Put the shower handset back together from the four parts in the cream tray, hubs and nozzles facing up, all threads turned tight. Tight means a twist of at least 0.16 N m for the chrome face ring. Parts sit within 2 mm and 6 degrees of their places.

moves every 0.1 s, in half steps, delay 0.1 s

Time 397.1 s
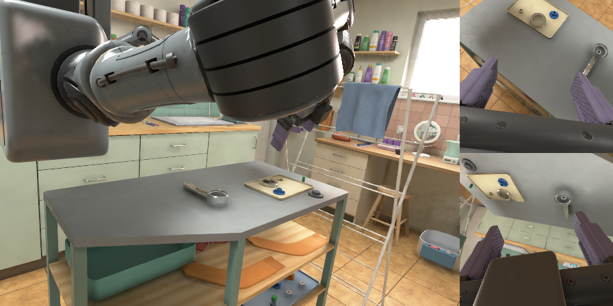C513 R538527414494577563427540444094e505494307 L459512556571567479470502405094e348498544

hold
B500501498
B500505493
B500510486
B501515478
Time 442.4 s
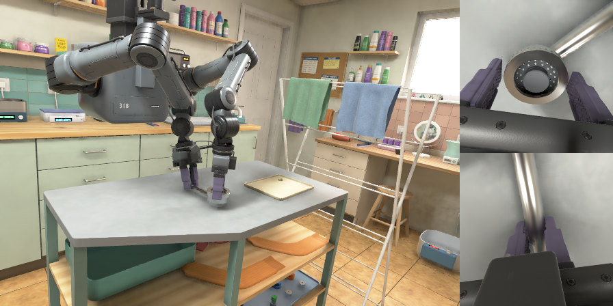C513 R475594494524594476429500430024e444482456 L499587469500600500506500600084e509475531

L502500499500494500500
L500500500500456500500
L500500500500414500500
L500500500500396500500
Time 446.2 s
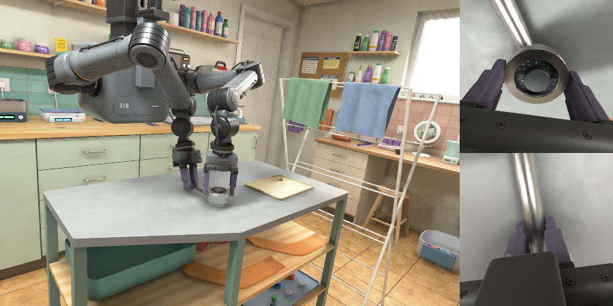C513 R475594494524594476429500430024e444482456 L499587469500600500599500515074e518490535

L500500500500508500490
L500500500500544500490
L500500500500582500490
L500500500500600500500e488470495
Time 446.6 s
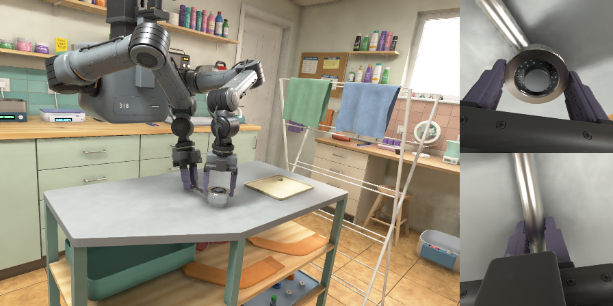C513 R475594494524594476429500430024e444482456 L499587469500600500600500492074e518490535

L500500500500602500500
L500500500500602500500
L500500500500602500500e485470494
L500500500499602498500
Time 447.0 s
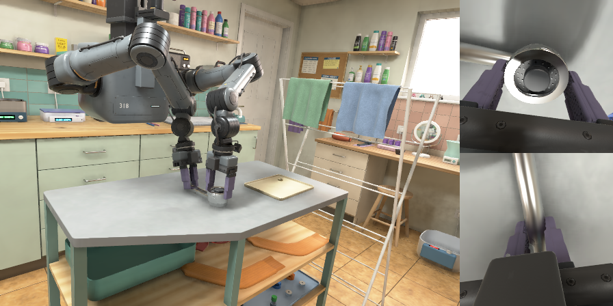C513 R475594494524594476429500430024e444482456 L499587469500600500565500424074e515484534

L500500500499596498500
L500500500500572500500
L500500500500548500500
L500500500499536498500
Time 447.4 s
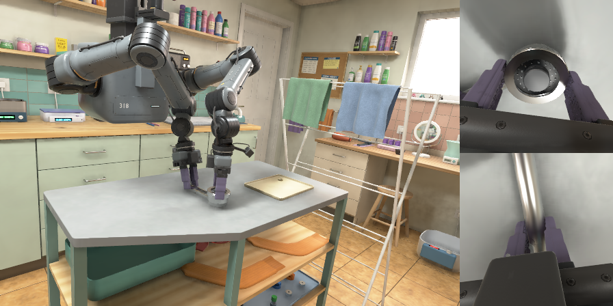C513 R475594494524594476429500430024e444482456 L499587469500600500508500400074e512479532

L500500500499534498500e489484496
L500500500500534500500
L502500499500538500500e501500502
L500500497499562498500e504504502
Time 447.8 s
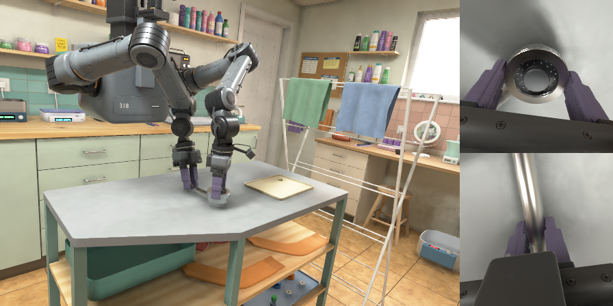C513 R475594494524594476429500430024e444482456 L499587469500600500481500402074e510476531

L500500497499588498500e504504502
L500500500500600500500
L500500500500602500500e498496501
L500500500498602501500e500496503
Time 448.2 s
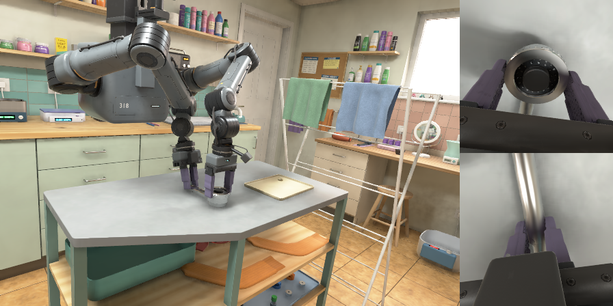C513 R475594494524594476429500430024e444482456 L499587469500600500424500435074e510476531

L500500500498602501500e501500502
L500500500499602498500e504504502
L502500499499602498500
L500500497500602500500e501500502
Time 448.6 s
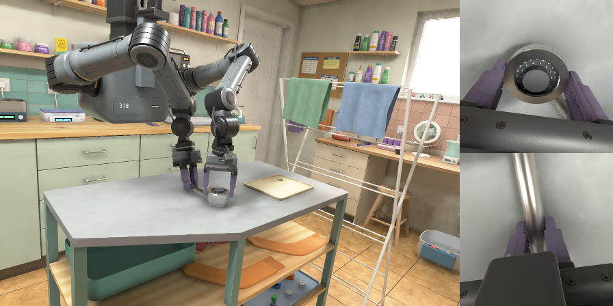C513 R475594494524594476429500430024e444482456 L499587469500600500400500507074e511476531

L499500498500602500500e504506502
L500500500500602500500e503502503
L500500500500602500500e501500502
L500500500500602500500e498496501
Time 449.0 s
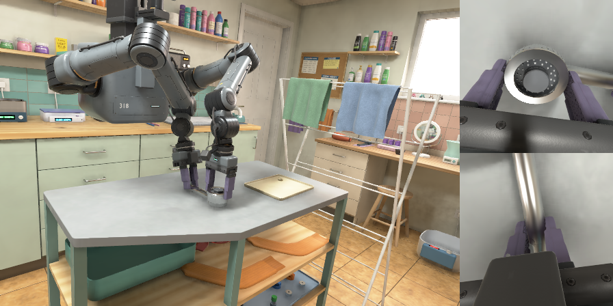C513 R475594494524594476429500430024e444482456 L499587469500600500434500575074e510476531

L499500498500602500500e501500502
L499500498500602500500
L500500500500594500500
L500500500500558500500
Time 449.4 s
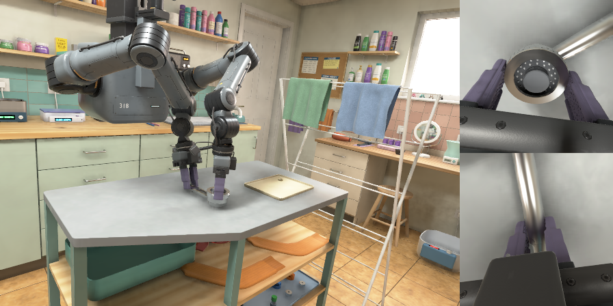C513 R475594494524594476429500430024e444482456 L499588469500600500506500600074e510476531

L500500500500520500500
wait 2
L500500500500500500510
L500500500498500501509
hold
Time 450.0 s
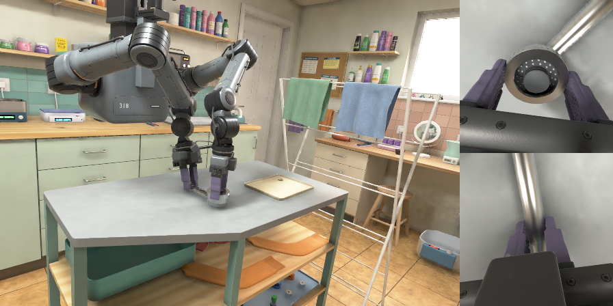C513 R475594494524594476429500430024e444482456 L499588469500600500523500597074e508474530

L500500500500500500500
hold
hold
L500500500500476500500
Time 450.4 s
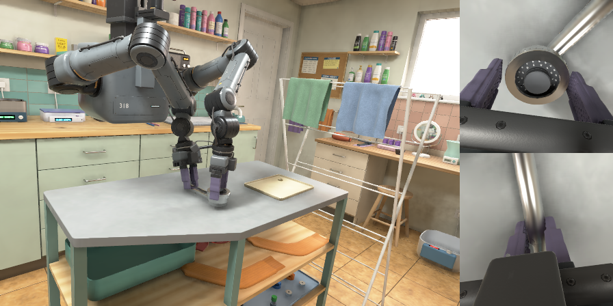C513 R475594494524594476429500430024e444482456 L499588469500600500523500597083e508474530

L500500500500436500500
L500500500500408500500
L500500500500400500500
L500500500500398500500
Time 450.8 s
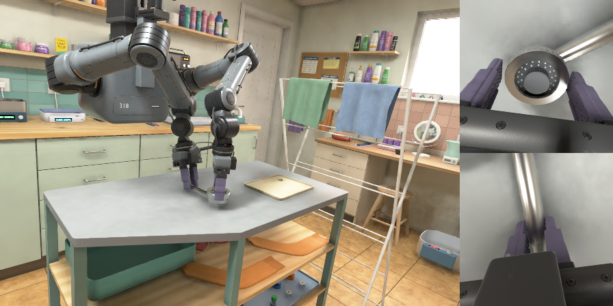C513 R475594494524594476429500430024e444482456 L499587469500600500481500598083e511477532

L500500500500398500500
L500500500500398500500
L500500500500398500500
L502500499500398500500
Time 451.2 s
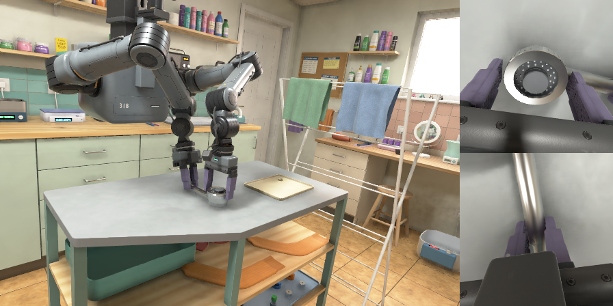C513 R475594494524594476429500430024e444482456 L499587469500600500417500556083e515484533

L500500500500398500500
L500500500500398500500e509522505
L500500500500398500500
L500500500500400500500
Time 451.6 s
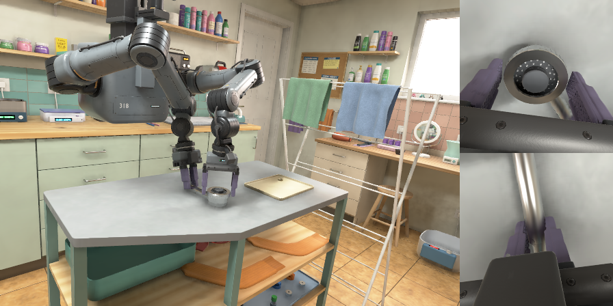C513 R475594494524594476429500430024e444482456 L499587469500600500402500481083e518490535

L500502500500400500500e503502503
L500502500500398500500
L500498500500398500500e497496497
L500500500500398500500e497496497
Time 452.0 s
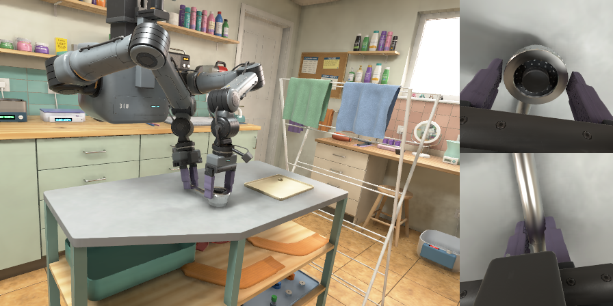C513 R475594494524594476429500430024e443482456 L499587469500600500443500418083e519492535

L500500500500400500500e497490500
L500502500500398500500
L500498500500398500500e500500500
L500500500500398500500e500498500
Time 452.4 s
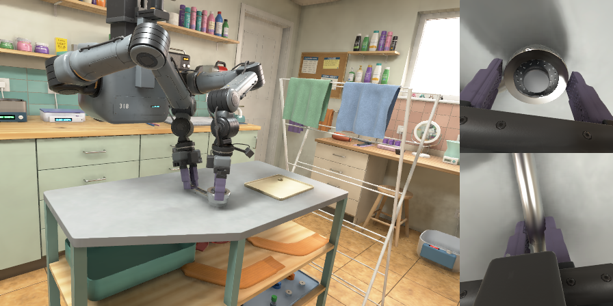C513 R475594494524594476429500430024e444482456 L499588469500600500517500402083e519492535

L500500500500398500500e497496497
L500502500500400503500e500500500
L500498500498398501500e501502502
L500500500500398500500e500502500
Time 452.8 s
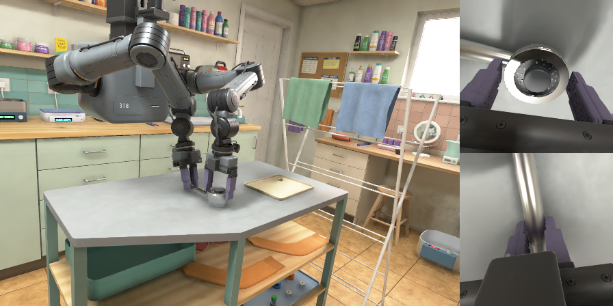C513 R475594494524594476429500430024e444482456 L499588469500600500581500442083e518491535

L500500500500398500500e499498498
L500500500500422500500e497490500
L500500500500464500500
hold
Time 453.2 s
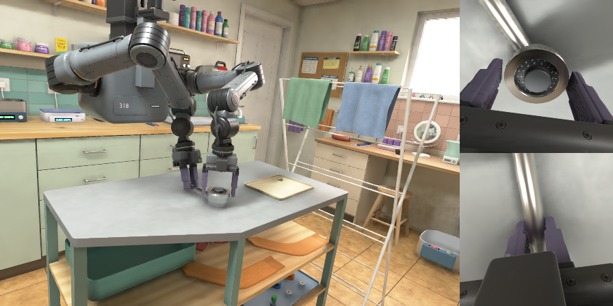C513 R475594494524594476429500430024e444482456 L499587469500600500600500509083e518491535

hold
L500500500500500500460
L500500500500500500460
L500500500500500500460
L500500500500500500460
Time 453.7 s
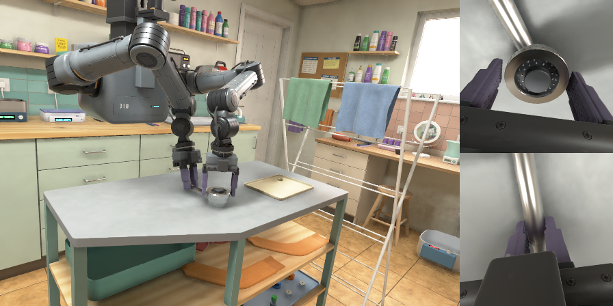C513 R475594494524594476429500430024e443482456 L499588469500600500599500513080e518491535

L500500500500500500490
L500500500500500500490
L500500500500524500490
L500500500500566500500
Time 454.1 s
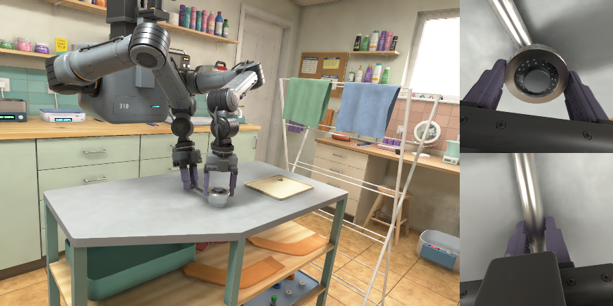C513 R475594494524594476429500430024e444482456 L499588469500600500599500511074e518491535

L500500500500592500500e491476495
L500500500500600500500
L500500500500586500500
L500500500500560500500e489482493
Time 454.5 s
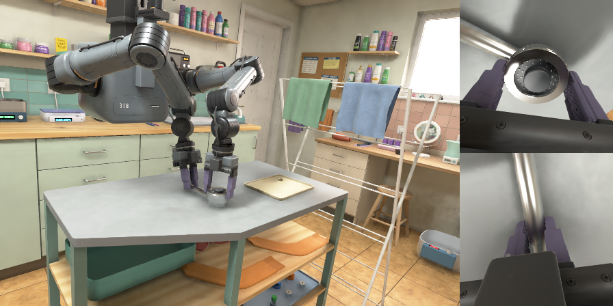C513 R475594494524594476429500430024e444482456 L499588469500600500584500446074e516486534

L500500500500540500500
L500500500500534500500
L500500500500534500500
L500500500500534500500
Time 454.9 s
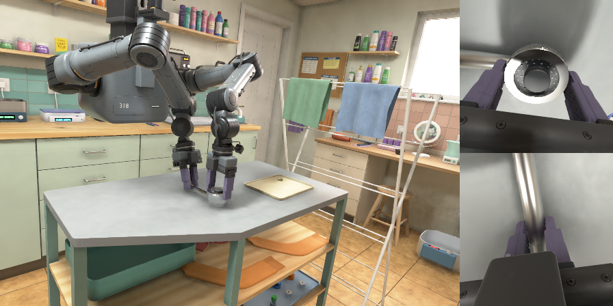C513 R475594494524594476429500430024e444482456 L499588469500600500563500422074e515483533

L500500500500532500500
L500500500500532500500
L500500500500534500500
L500500500500534500500e491486495
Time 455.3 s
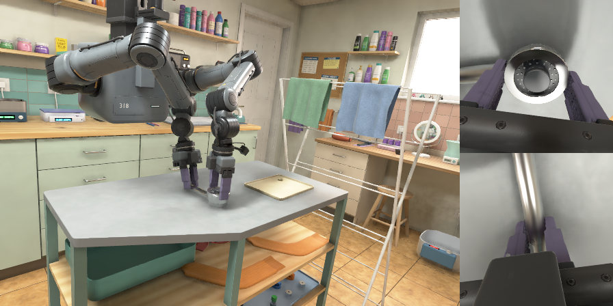C513 R475594494524594476429500430024e444482456 L499588469500600500541500409074e514482533

L500500500499534498500
L500500500499534498500
L500500500500548500500
L502500499500576500500
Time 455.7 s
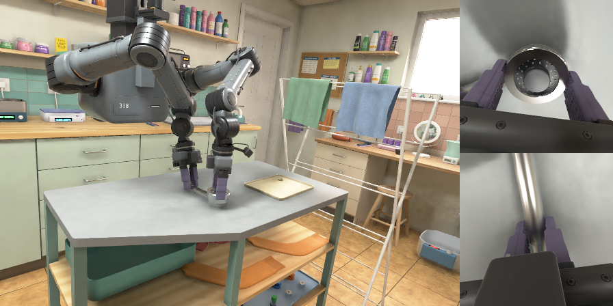C513 R475594494524594476429500430024e444482456 L499588469500600500514500401074e513479532

L502500499499596498500e492488496
L502500499499602498500e496494498
L500500500499602498500e497496500
L500500500499602498500e501502502
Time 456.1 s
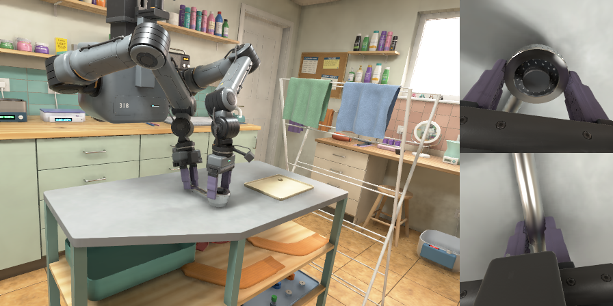C513 R475594494524594476429500430024e444482456 L499588469500600500445500416074e511477531

L499500498499602498500
L500500497499602498500e501500502
L500500497499602498500e505504503
L502500499498600501500e503500503
